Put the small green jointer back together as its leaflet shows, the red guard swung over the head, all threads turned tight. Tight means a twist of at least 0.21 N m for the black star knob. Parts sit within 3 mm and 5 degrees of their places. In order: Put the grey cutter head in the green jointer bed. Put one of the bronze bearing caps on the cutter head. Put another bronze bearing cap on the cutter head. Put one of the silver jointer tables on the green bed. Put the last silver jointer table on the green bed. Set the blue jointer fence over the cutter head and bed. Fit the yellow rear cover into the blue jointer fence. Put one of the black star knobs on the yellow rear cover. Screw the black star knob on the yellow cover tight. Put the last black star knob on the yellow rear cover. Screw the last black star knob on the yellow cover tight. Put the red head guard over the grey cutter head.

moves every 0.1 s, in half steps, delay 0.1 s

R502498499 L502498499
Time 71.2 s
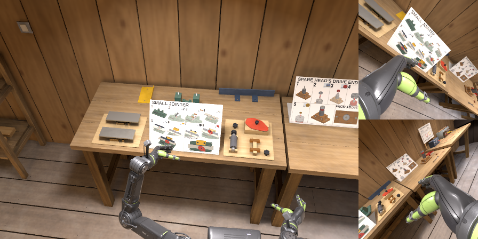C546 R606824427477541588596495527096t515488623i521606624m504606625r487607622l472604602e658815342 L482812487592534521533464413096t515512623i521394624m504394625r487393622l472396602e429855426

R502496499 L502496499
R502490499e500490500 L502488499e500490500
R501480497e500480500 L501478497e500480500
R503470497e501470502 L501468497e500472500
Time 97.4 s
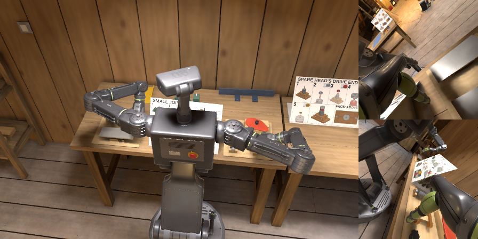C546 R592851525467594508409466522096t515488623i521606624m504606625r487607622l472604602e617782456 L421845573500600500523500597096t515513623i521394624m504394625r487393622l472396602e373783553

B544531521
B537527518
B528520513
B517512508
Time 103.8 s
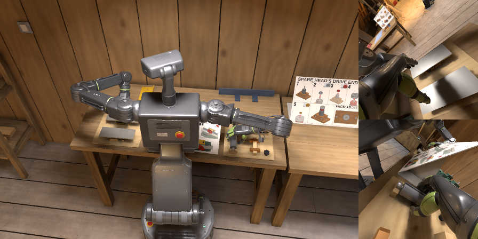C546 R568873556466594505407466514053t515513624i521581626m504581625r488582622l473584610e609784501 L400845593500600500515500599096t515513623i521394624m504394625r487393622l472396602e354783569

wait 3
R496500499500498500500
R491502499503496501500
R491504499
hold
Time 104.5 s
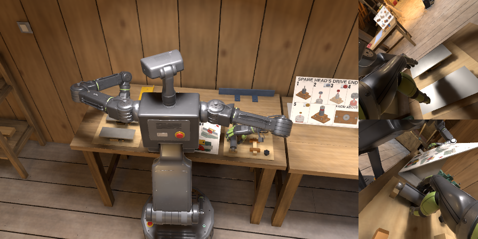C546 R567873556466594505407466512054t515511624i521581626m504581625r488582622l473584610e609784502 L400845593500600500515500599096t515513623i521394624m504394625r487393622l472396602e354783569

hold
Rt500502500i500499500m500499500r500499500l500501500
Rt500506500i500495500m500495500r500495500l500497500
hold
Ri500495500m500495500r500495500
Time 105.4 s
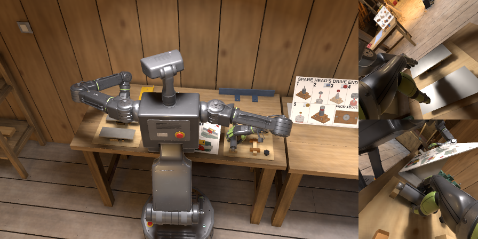C546 R566873556466594505407466512039t515518624i521573626m504573625r488574622l473579609e609784502 L400845593500600500515500599096t515513623i521394624m504394625r487393622l472396602e354783569

Rt500503500i500494500m500495500r500495500l500494500
Rt500499500i500499500m500495500r500495500
Rt500508499i500495499m500498499r500498499l500491500
Rt502523494i500488496m500495497r500497499
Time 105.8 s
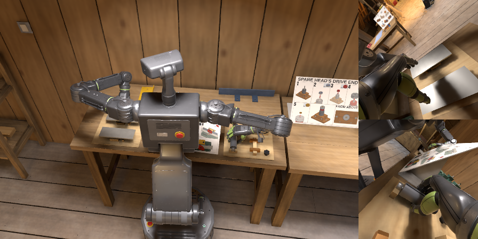C546 R566873556466594505407465512034t515519624i521569626m504568626r488569622l473573609e609784502 L400845593500600500515500599096t515513623i521394624m504394625r487393622l472396602e354783569

Rt503537488i499481494m500492497r500495499
Rt504537487i499481494m500491497r500495499
Rt504536487i499479493m500489497l500498500
R500496500r501494498
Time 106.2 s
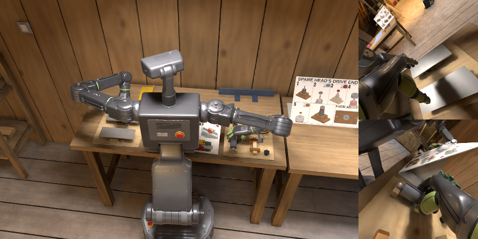C546 R566874556466594505407465512030t515523624i521568625m504569625r487569622l472566609e609784503 L400845593500600500515500599096t515513623i521394624m504394625r487393622l472396602e354783569

hold
Rt503536487m501489496
hold
hold
R499494498
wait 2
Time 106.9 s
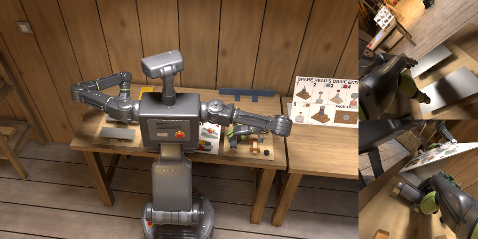C546 R566874556466594505407465512030t515523624i521568625m504568625r488569622l472564609e609784503 L400845593500600500515500599096t515513623i521394624m504394625r487393622l472396602e354783569

hold
R499476498
R498458501
R495436508
R490416521
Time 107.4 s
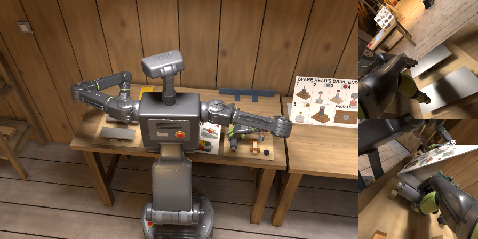C546 R567870556466594505407465512030t516522624i521567625m504568625r488568621l472564609e608783500 L400845593500600500515500599096t515513623i521394624m504394625r487393622l472396602e354783569

R480412539
R472418557
R466428570e512506538
R462434576e515506554
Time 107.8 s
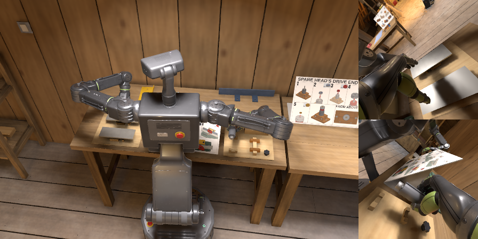C546 R563853564466594505407466512030t516522624i521567625m504567625r488568621l472564609e607782498 L400845593500600500515500599096t515513623i521394624m504394625r487393622l472396602e354783569

R458440577500500500500e516500569
R453446577e515496576
R450452578
R448456579
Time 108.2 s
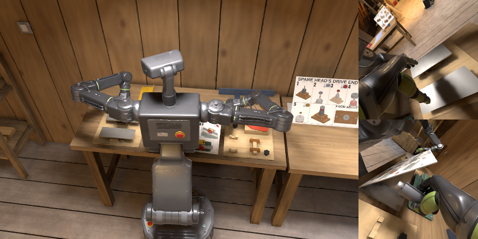C546 R554841582466594504407466512030t516522624i521567625m504567625r488568621l472564609e611782512 L400845593500600500515500599096t515513623i521394624m504394625r487393622l472396602e354783569

R445460576
R440464575t501537486r500496499
R435470573
R427476569
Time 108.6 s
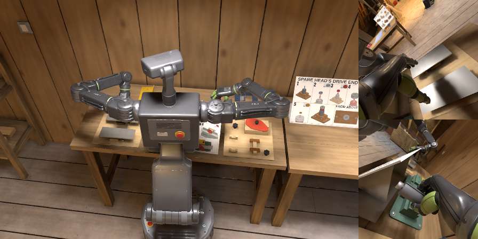C546 R541834600466594504407465512030t516522624i521567625m504567625r488568621l472564609e612779533 L400845593500600500515500599096t515513623i521394624m504394625r487393622l472396602e354783569

R423482564e474482597
R420486561e465480598
R415498552e460488594
R413512540e457506586
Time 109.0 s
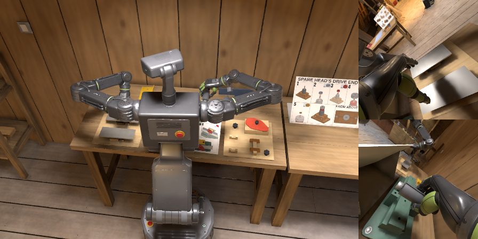C546 R524831615466594504407465512030t516522624i521567625m504567625r487568621l472564609e606776554 L400845593500600500515500599096t515513623i521394624m504394625r487393622l472396602e354782569

R414526527e457522575
R419542517e456524565
R436558504
R454560497
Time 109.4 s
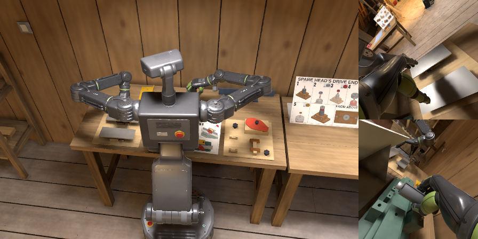C546 R505839622466594504407465512030t516522624i521567625m504567625r487568621l472564609e597779571 L400846593500600500515500599096t515513623i521394624m504394625r487393622l472396602e354783569

R472552493
R483534495
R494514496
hold
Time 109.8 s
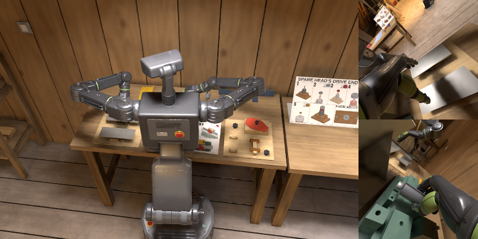C546 R497851622466594505407465512030t516522624i521567625m504567625r487568621l472564609e591786577 L400845593500600500515500599096t515513623i521394624m504394625r487393622l472396602e354783569

hold
hold
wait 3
R503492497
hold
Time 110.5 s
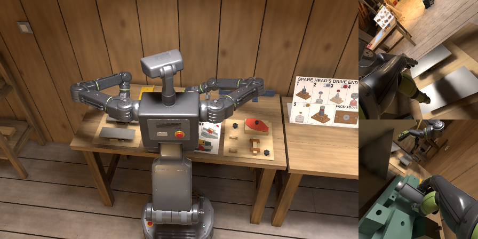C546 R497852622466594505407465512030t516522624i521567625m504567625r487568621l472564609e591787577 L400845593500600500515500599096t515513623i521394624m504394625r487393622l472396602e354783569

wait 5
Rt500537486m500490497
hold
hold
hold
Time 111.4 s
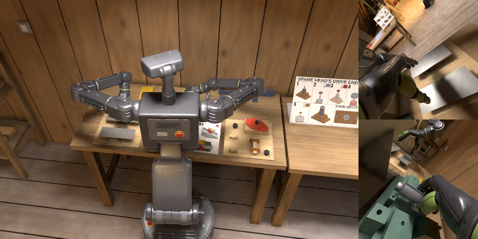C546 R497852622466594505407465512030t515522624i521567625m504568625r487568621l472564609e592787577 L400845593500600500515500599096t515513623i521394624m504394625r487393622l472396602e354783569

hold
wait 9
R497498503500498500500
R494504506500496500500
R495508504
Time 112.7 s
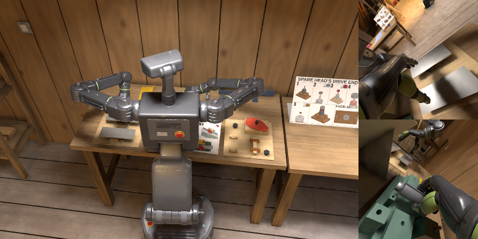C546 R497852622466594505407465512030t514522624i521567625m504568625r487568621l472564609e591787577 L400845593500600500515500599096t515513623i521394624m504394625r487393622l472396602e354783569

R500508500
R501510497
R501514497t502537485e495506504
R501514497
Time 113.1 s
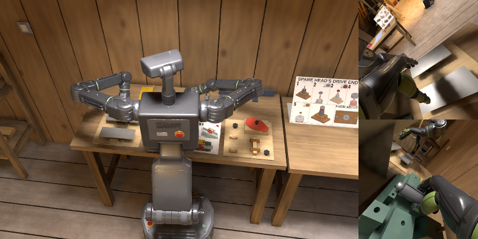C546 R496856623466594504407465511030t514522624i521567625m504568625r487568621l472564609e590790578 L400845593500600500515500599096t515513623i521394624m504394625r487393622l472396602e354783569

R501512497
R503506497
hold
hold
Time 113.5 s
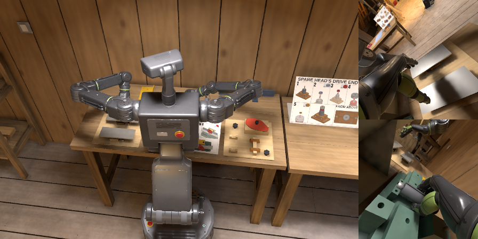C546 R496859623465594505407465511030t515523624i521567625m504568625r487568621l472564609e589792579 L400845593500600500515500599096t515513623i521394624m504394625r487393622l472396602e354783569

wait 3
R501500497t502530491i500483495m501491497r500496499
Rt500512498i500493499m500497499r500499500
Rt500499500i500501500m500501500r500501500l500501500
Rt500497500i500503500m500503500r500503500l500503500
R501500497t500496500i500505500m500505500r500505500l500506500
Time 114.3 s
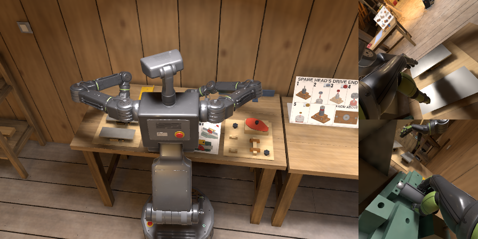C546 R496859623465594505407465510032t515521624i521568626m504568626r487569622l472564609e589792579 L400845593500600500515500599096t515513623i521394624m504394625r487393622l472396602e354783569

Rt500491500i500512500m500511500r500511500l500515501
Rt500490500i500509500m500509500r500508500l500515500
Rt501490500r500509500
Rt501491500r500506500
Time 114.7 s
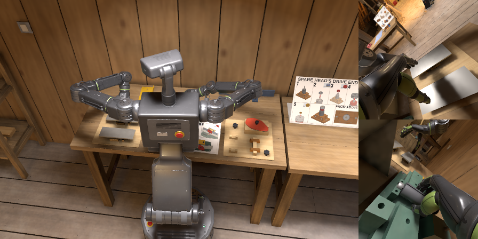C546 R495859623466594505407465510045t514518624i521579626m504578626r488577622l472578610e589792579 L400845593500600500515500599096t515513623i521394624m504394625r487393622l472396602e354783569

Rt501491500
Rl500502500
Rt501491500r500499500l500503500
Rr500498500
Rt500491500r500497500
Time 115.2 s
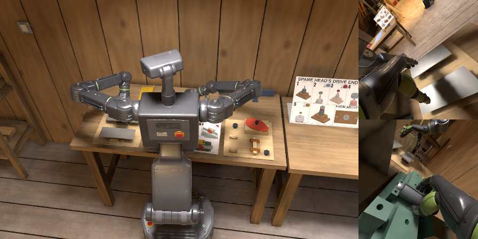C546 R495859623466594505407466511049t515516624i521580626m504580626r488582622l472580610e589792579 L400845593500600500515500599096t515513623i521394624m504394625r487393622l472396602e354783569

Rt500490500l500504499
Rr500498500
R503500497
R505488496
R505474496l500505499
R506460498500498500500
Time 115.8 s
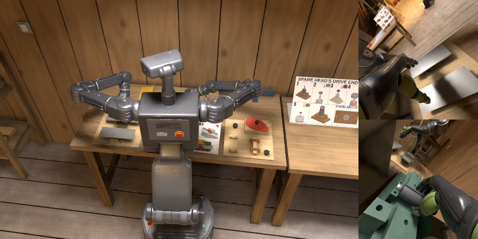C546 R496857623466594505407466511053t515511624i521580626m504580626r488580622l472583609e589791579 L400845593500600500515500599096t515513623i521394624m504394625r487393622l472396602e354783569

R507452495500496500500l500499500
R516456492499490498500t500504500e509474495
R529464487501482496500t500507500l500497501e510476492
R546472475501476496500t500507500e518486481
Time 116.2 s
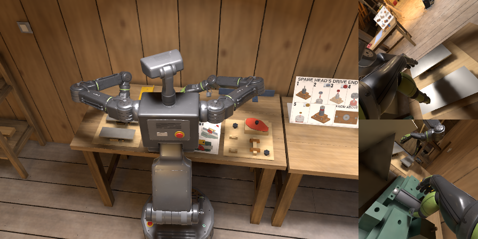C546 R498848622467594503406467505056t515508624i521580626m504580626r488580622l472583609e591786578 L400845593500600500515500599096t515513623i521394624m504394625r487393622l472396602e354783569

R563478462500472494500e524490472
R579486448500470494500t500502500e534488458
R587492436502468493500e534488453
R588498427501468491500
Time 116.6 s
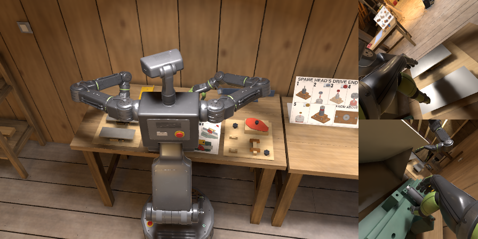C546 R513844613471596497405471485051t515513624i521580626m504580626r488580622l472582609e597782571 L400845593500600500515500599096t515513623i521394624m504394625r487393622l472396602e354782569

R588500425501468491500
R588500425500470494500
R587502424500470494500
R586504422502470493500
